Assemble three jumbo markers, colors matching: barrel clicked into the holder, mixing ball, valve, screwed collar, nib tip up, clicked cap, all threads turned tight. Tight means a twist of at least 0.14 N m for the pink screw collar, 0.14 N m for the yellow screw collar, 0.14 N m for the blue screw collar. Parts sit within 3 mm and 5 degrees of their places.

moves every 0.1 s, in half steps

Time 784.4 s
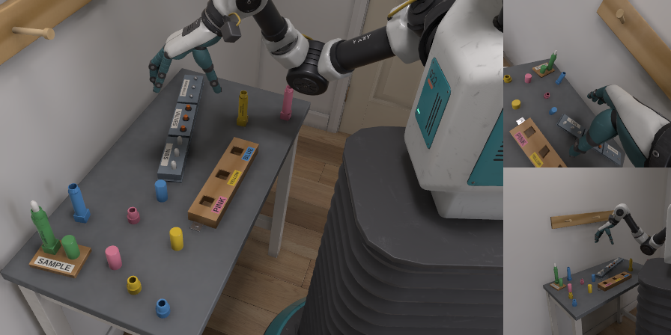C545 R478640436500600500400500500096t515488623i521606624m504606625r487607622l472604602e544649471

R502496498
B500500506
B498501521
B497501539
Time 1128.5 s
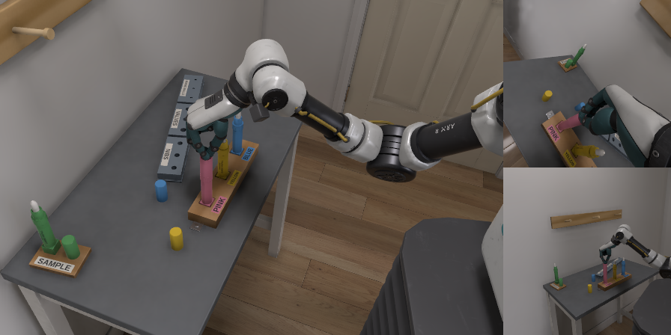C545 R489666419498600500400498492000t515542624i524549625m506549625r490541557l479541551e581659415

R502534500r500501499
Rr500501499
R500528500
R500520500
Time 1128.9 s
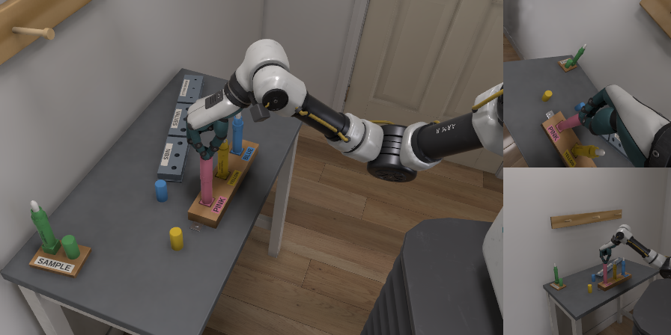C545 R489666419498600500400498492000t515543624i524549625m506549625r490543556l478542551e581659415

R500510498500500496500
R500502498
R500498496
R500498496
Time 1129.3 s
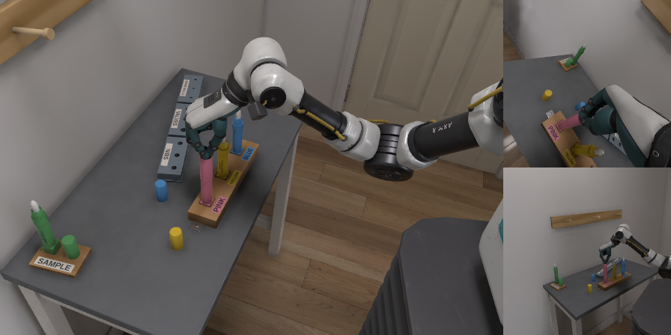C545 R488666419500600500400500492000t515542624i524549625m506549625r490543556l478542551e580659415

hold
hold
hold
R502486498t501507497i499498499m500499498
R500474496500498500500t500495500i500508501m500509500r500499502l501498502
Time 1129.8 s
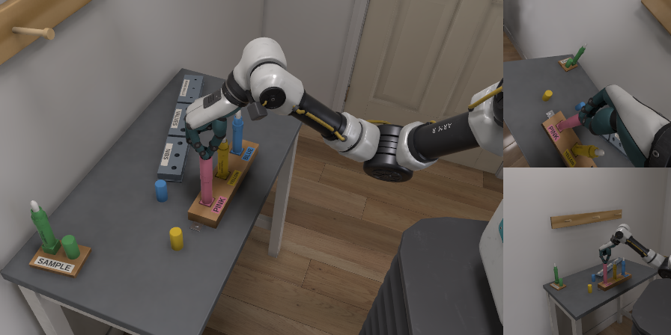C545 R489666419500600500400500492000t515542624i524550625m506549625r490543556l478542551e580659415

R495468488500496500500t500482501i501519501m500520501r500498505l500499504
R490476475500492500500t500478501i502521501m500522501r500498509l501498505
R480494458500490500500i500517500l500499504
R471514442500486500500t500491500m500508500
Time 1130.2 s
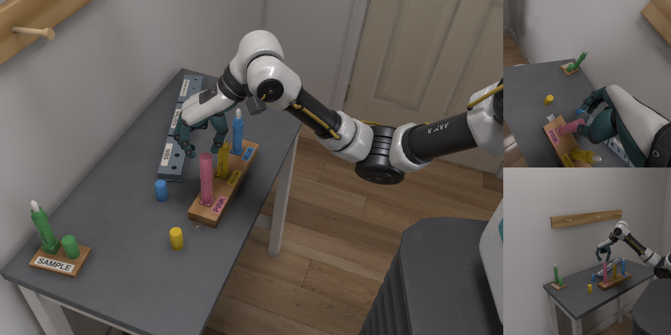C545 R486662415500600500401500487033t515523624i525570626m507571625r490540564l479539556e574659411

R466532431500482500500r500500502l500500502
R463544425502480500500
R465556427500478500500l500500502
R468562437500480502500
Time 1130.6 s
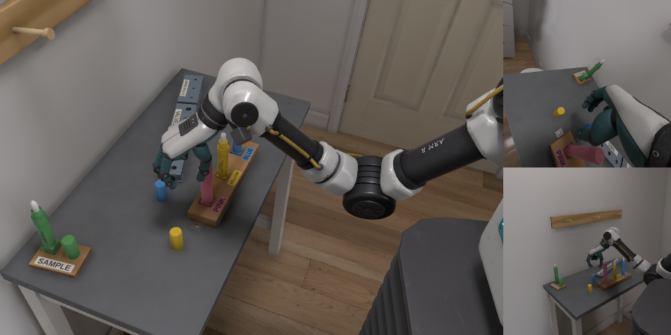C545 R479671401501600500403501474039t515520624i524574626m507574626r490540566l478539558e567663393

R476568452500480502500
R483570463500482502500l501500501
R492564477500484500500
R497552486500488500500
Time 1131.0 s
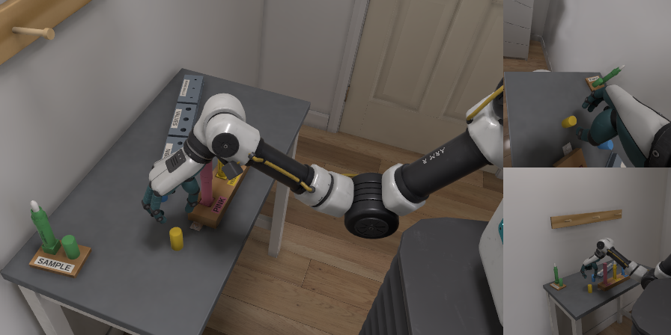C545 R474685393500600500408500462039t515520624i524574626m507574626r490540566l479539559e567665386

R499534494500492500500
R500522496500496502500
R502508498
hold
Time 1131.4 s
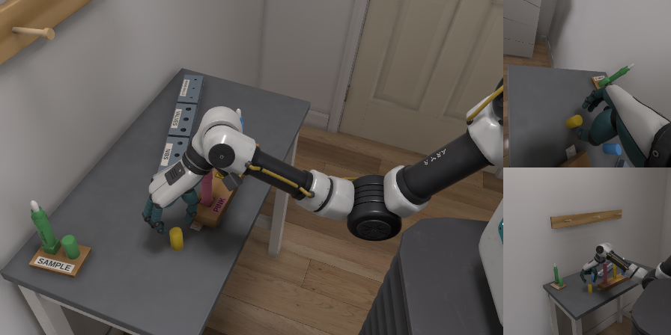C545 R474691393500600500409500458039t515520624i524574626m507574626r490540566l479539560e568666385

R502496498
hold
hold
R500498500
R500500500
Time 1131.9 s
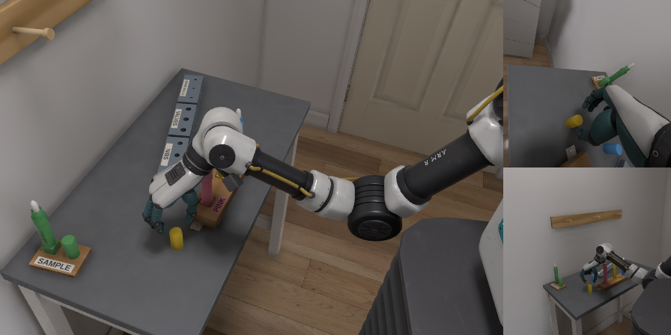C545 R474691393500600500409500458039t515520624i524574626m507574626r490540566l479539560e568666385

R500506500
R502514498
R502522498
R502526498
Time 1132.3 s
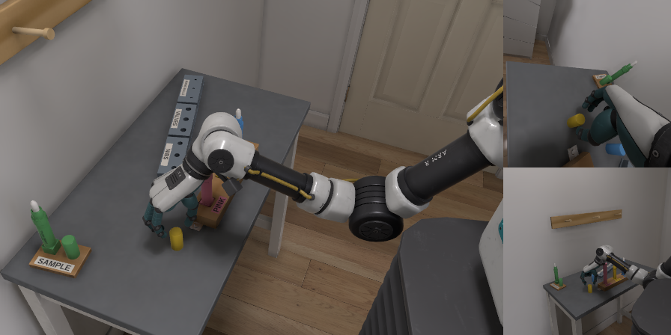C545 R474695393500600500409500458039t515520624i524574626m507574626r490540566l479539560e569666385

R502526498
R502526498
R502520498
R502514498
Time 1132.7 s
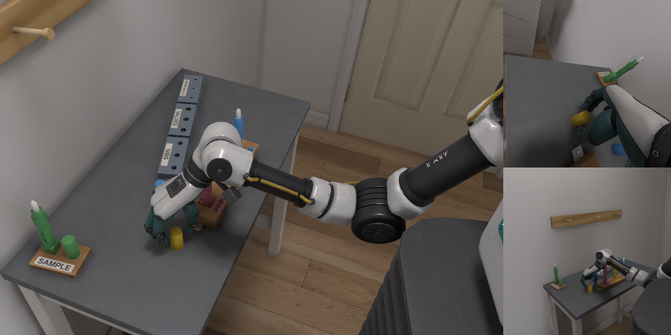C545 R474700393500600500409500458039t515520624i524574626m507574626r490540566l479539560e570667385

R502506498
hold
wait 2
Rt500505500i500494500m500494500
hold
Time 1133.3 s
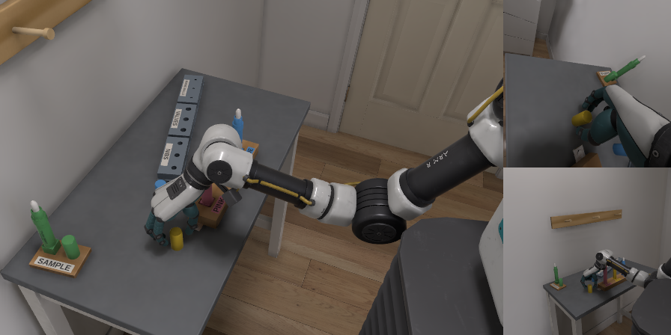C545 R474701393500600500409500458037t515520624i524573626m507573626r490540566l479539560e570667385

Rt500505500i500494500m500494500
Rt500504500i500494500m500494500
Rt500504500i500494500m500494500
Rt500504500i500494500m500494500
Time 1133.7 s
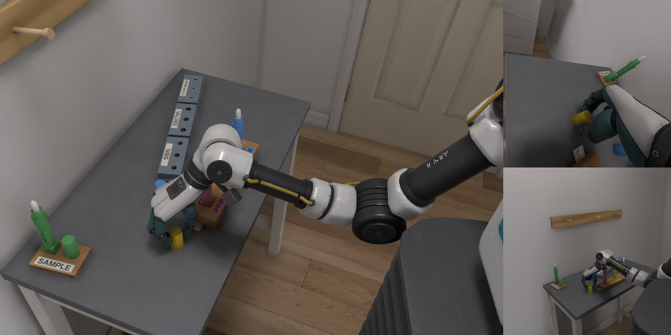C545 R474701393500600500409500458023t515526625i524564626m507565626r490540566l479539560e570667385

Rt500505500i500494500m500494500
Rt499500500i500499500m500497500
Rt500505499i499497499m500498499
Rt501511497i499496498m499497498r500500497l500500497
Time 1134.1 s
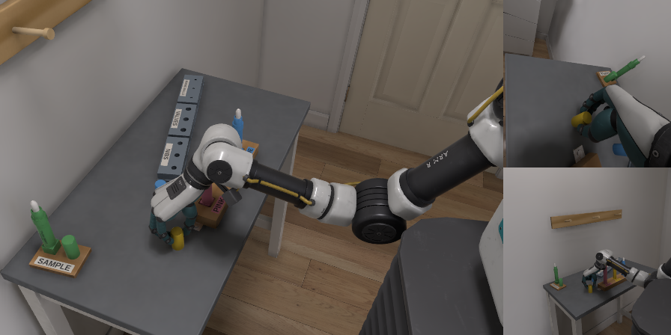C545 R474701393500600500409500458020t515526625i524562626m507562626r490540566l479539560e570667385

R500488500
R500472502t501511497i499494498m500495498r500500497l501500497
R493454517r500500497l501501498
R485440537t501510498r500500497l501501498
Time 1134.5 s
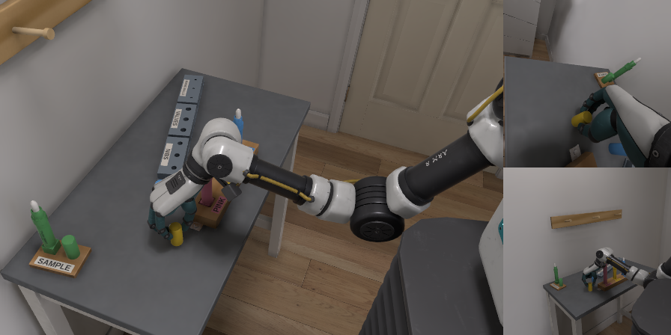C545 R473696394500600500409500458019t515528624i524562626m507562626r490540562l479540556e569666386

R479432560r500500497l500500498
R477428576r500500497l500500498
R486430586500498498500
R496430591r500501497l500501498
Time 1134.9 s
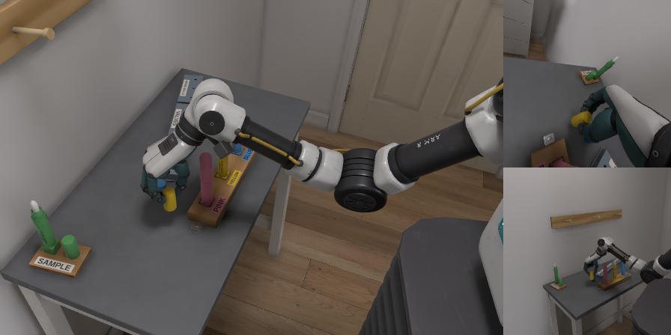C545 R469683409500600500409500458019t515528625i524561625m507562626r490540559l479540553e562659399

R510432591
R526436586
R543434580r499501499l500501499
R561434573
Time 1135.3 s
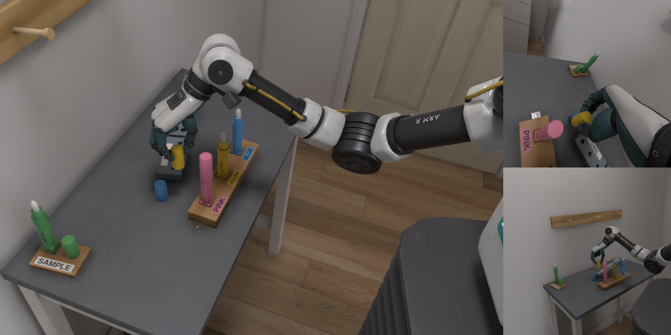C545 R474671427500600500409500457019t515528625i524561625m507562626r490541557l479541552e565651415

R570438562
R575442549r500502499l500500499
R572450536
R562462524500500500500
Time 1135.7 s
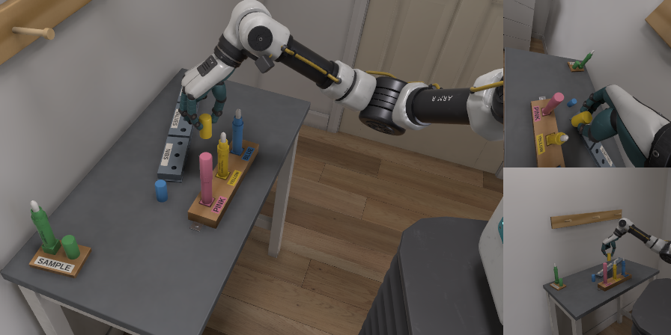C545 R488660438500600500409500458019t515528625i524561625m507562626r490543556l478542551e581642434

R545476514
R531488507
R518496502
hold
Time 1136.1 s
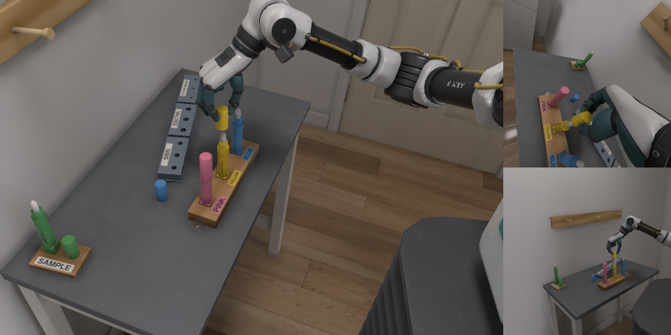C545 R495657440500600500409500458019t515528625i524561625m507562626r490543556l478542551e591634442

hold
hold
hold
R502498496
R504502496502500502500
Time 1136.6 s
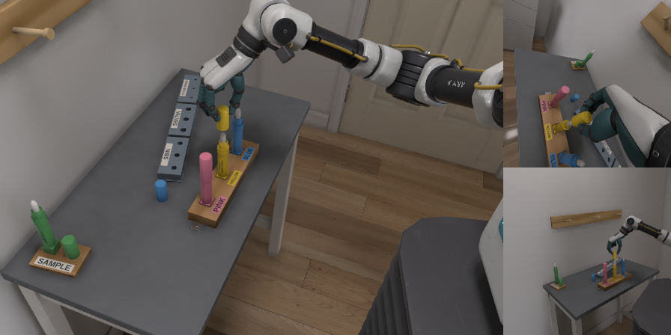C545 R495657440500600500409500458019t515528625i524561625m507562626r490543556l478542551e591633443

R504508496
R504512498
R502516498
R500520498
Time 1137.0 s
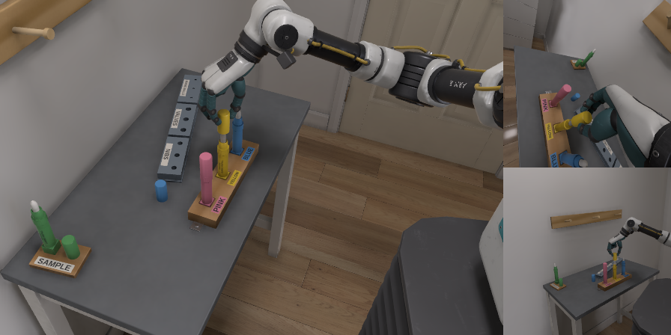C545 R496660440499600501409500458019t515528625i524561625m507562626r490543556l478542551e593634443

R500524498
R502524498
R502522498
R502522498t502510498
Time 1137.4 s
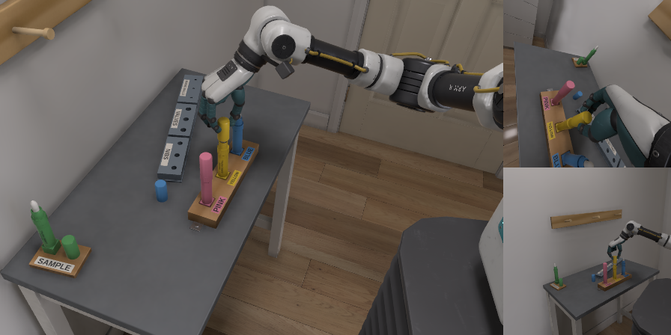C545 R496665440500600501409500458019t515528625i524561625m507562626r490543556l478542551e593637441

R500522498
R500522498
R502518498
R502512498
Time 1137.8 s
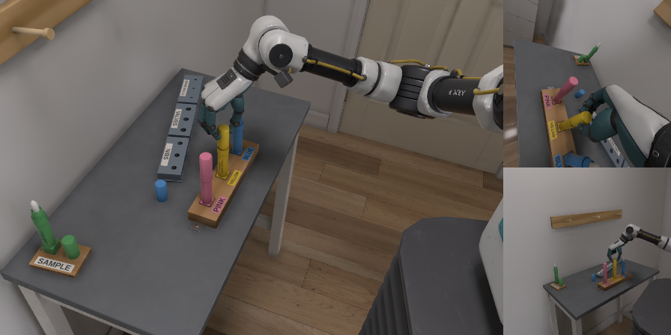C545 R496670440500600501409500458019t516528625i524561625m507561626r490543556l478542551e594639439

hold
hold
hold
Rt501508498i499496499m499496499
Rt500503500i500499500m500499500
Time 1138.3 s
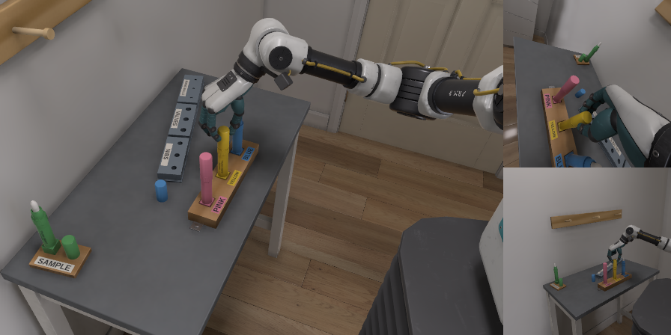C545 R496671440500600501409500458019t516528625i524561626m507561626r490543556l478542551e594640439

Rt500499500i500501500m500501500
Rt500497500i500503500m501503500
Rt500495500i500505500m500505500
Rt500496499i500507499m500507499r500498504l500499504
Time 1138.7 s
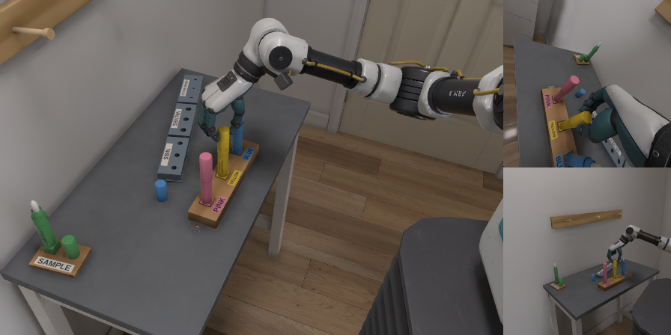C545 R496671440500600501409500458025t515525625i524564626m507564626r490543556l478542551e594640439

Rt500500499i500504500r500499503l500499503
Rm500502500r500498507l501498506
Rt500502500r500500504l500500503
R502488498r500500504l500501503
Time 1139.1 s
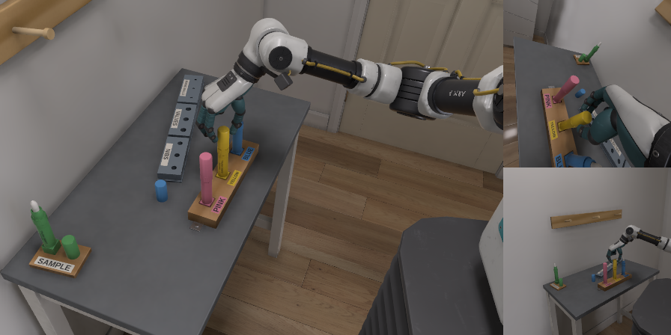C545 R496671440500600501409500458029t515524624i524569626m507569625r490541562l478540556e594640439

R504476498r500500502l500500502
R504466498r500500502
R504466498498500498500
R504472500r500500502l501500501
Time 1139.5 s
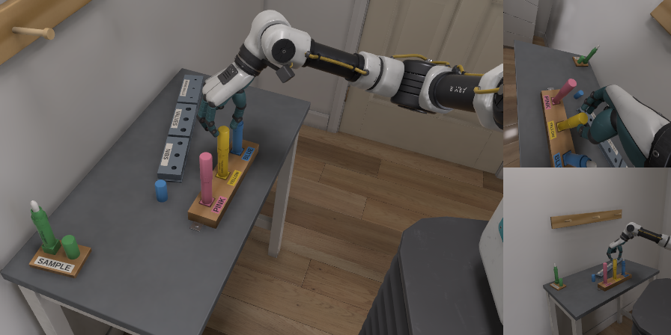C545 R496666440500600501409500458029t515525624i524569626m507569626r490541564l478540558e594637441

R502480498r500499501l501500501
R502488498r500499501
Rl500499501
hold
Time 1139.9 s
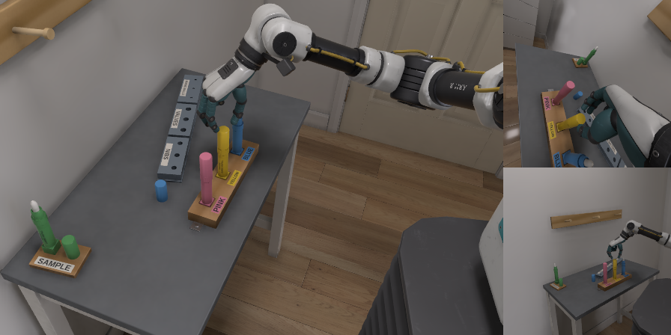C545 R496664440500600500409500458029t515525624i524569626m507569626r490540566l478539560e594635442

hold
Rt500505500i500494500m500494500
hold
Ri499493500m500494500
Rt499504500i499493499m500494499
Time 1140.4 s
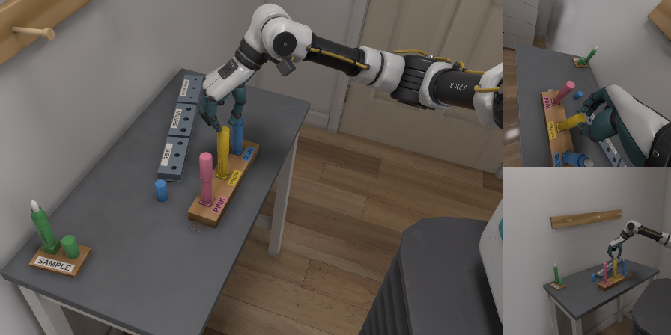C545 R496664440500600500409500458018t516529624i524562626m507562626r490540566l478539560e594635442

Rt499504500i500494500m500494500
Ri500494500m500494500
Rt500504500i500495500m500495500
Rt500504500i500494500m500494500
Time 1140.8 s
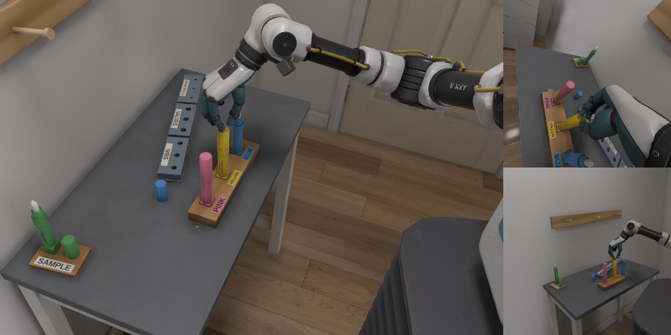C545 R496664440500600500409500458006t515534624i524555626m507555625r490540566l478539560e594635442

Rt500504500i500495500m500494500
Rt500505500
R502498498t500505500
R502504498t500505500
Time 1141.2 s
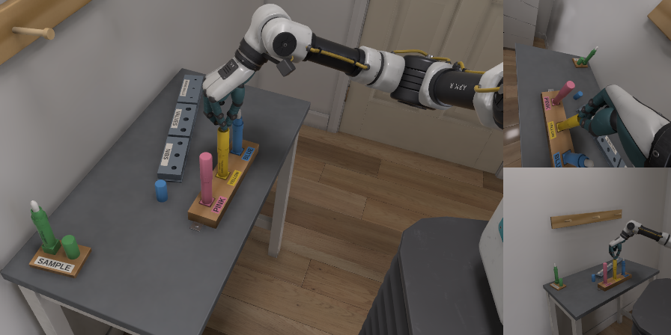C545 R496664440500600500409500458000t515539625i524551626m507550626r490540566l478539560e594635442

R502506498
R500508498t500505499i499497499m499498499r500500499l501500499
R500504498t501506498m499497498r500500498l501501498
R502502498t501508497i499496498m499496498r500500497l501500497
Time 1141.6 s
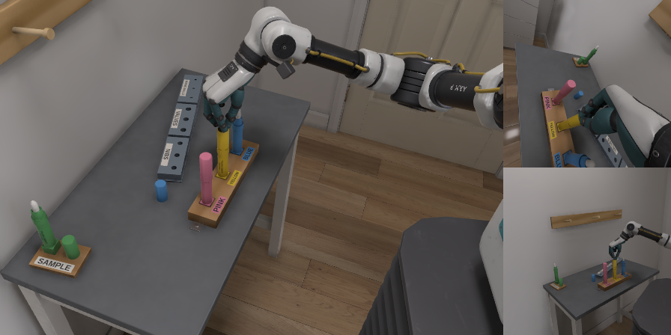C545 R496666440500600500409500458000t515541624i523550626m506550625r490540565l479539558e594636442

Rt501509497i499496498r500500497
Rt501510496i499495498m500495497r500500497l500500498
Rt501510496r500500497l500500498
R500502498r500500497l501501498
R500508498r500500497l501501498
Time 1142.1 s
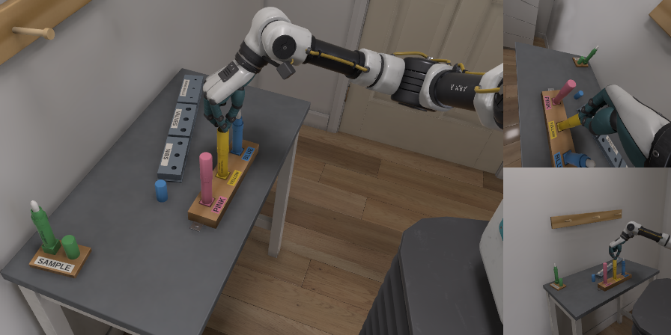C545 R496666440500600500409500458000t515542624i524549625m506549625r490540560l479540555e594636442

R502514498l500501498
R502520498r500501497l500500498
R502526500l500500498
R502532502l500501498
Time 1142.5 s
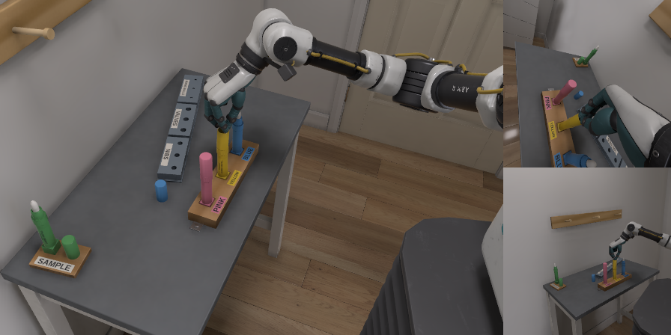C545 R497666440499600500410499457000t515542624i524549625m506549624r490541557l479540552e594636441

R502534502r499501499
hold
hold
R500526500r500502499
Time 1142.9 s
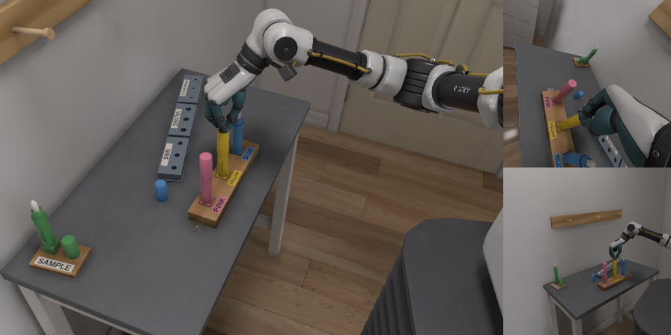C545 R497666440499600500410499457000t515542624i524549625m506549624r490542557l478541551e594636441

R498516500
R498508500
R498500498
hold
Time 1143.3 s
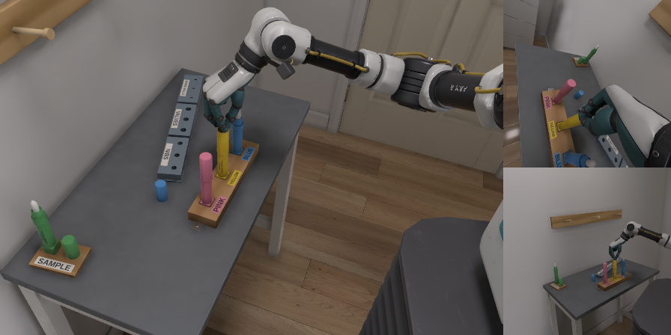C545 R496666440500600500409500458000t515542624i524549625m506549624r490543556l478541551e594636441

hold
R502500496l500501500
hold
hold
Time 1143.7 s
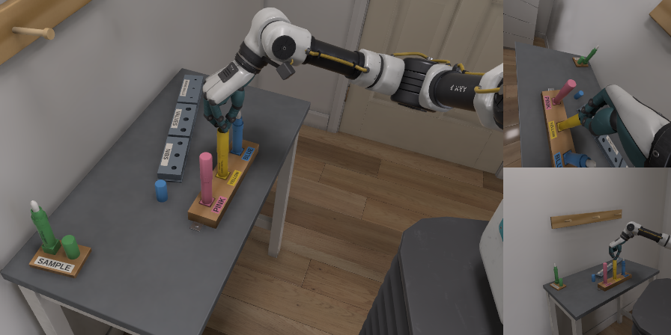C545 R496666440500600500409500458000t515542624i524549625m506549624r490543556l478542551e594636441

R500486498
R498474496t501505498i499501499m500501499r500499501l501499501
R487468493t500491500i501512501m501513501r500498504l501497503
R473478486t500480501i501521501m500522501r500499506l501498507
